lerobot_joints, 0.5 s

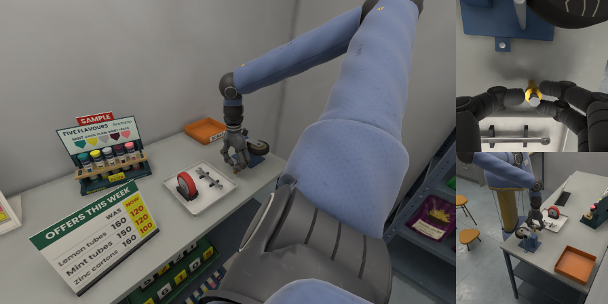R joints 18 119 -39 122 -63 16 -50, 385 -701 39, -6 4 -100, -94 32 7, 16, tips 0 -21 158, 15 18 160, -15 16 160. Torso joints 595. Base. Head -62 34. Camera 93 -87 580, 39 -73 -56, -88 -47 0
{"j1.pos": 17.9, "j2.pos": 118.6, "j3.pos": -38.9, "j4.pos": 122.2, "j5.pos": -62.8, "j6.pos": 16.3, "j7.pos": -50.1, "grip.pos": 10, "thumb_x.pos": 0.0, "thumb_y.pos": -21.1, "thumb_z.pos": 158.4, "index_x.pos": 15.2, "index_y.pos": 18.3, "index_z.pos": 160.2, "middle_x.pos": -15.2, "middle_y.pos": 15.6, "middle_z.pos": 160.5, "t1.pos": 595.3, "forward.pos": 0.0, "left.pos": 0.0, "turn_left.pos": 0.0, "pan.pos": -62.1, "tilt.pos": 33.9}

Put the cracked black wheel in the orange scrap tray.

{"j1.pos": 17.9, "j2.pos": 118.6, "j3.pos": -38.9, "j4.pos": 122.3, "j5.pos": -62.7, "j6.pos": 16.2, "j7.pos": -50.0, "grip.pos": 19, "thumb_x.pos": 0.0, "thumb_y.pos": -27.2, "thumb_z.pos": 158.4, "index_x.pos": 15.2, "index_y.pos": 25.3, "index_z.pos": 160.2, "middle_x.pos": -15.2, "middle_y.pos": 25.2, "middle_z.pos": 160.5, "t1.pos": 595.3, "forward.pos": 0.0, "left.pos": 0.0, "turn_left.pos": 0.0, "pan.pos": -62.0, "tilt.pos": 33.9}
